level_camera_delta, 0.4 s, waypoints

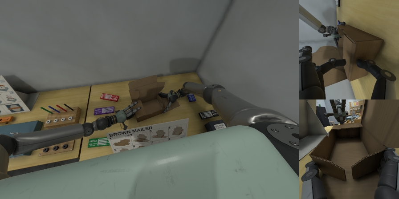R 82 717 409, -91 23 -35, -36 1 93, 126, tips 0 -85 139, 23 81 142, 0 81 142, -23 81 143. L -104 672 307, 79 37 49, -34 93 -14, 23, tips 0 26 127, 23 -93 137, 0 -14 127, -23 -93 137. Base. Head -12 58. Camera 1536, 0 85 53, 100 0 0

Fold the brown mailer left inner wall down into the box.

R499501500500500500500t500528511i500485506m500486506r500486506 L501502500496500508504t500496502i500491493m500492503r500491493 B500500500
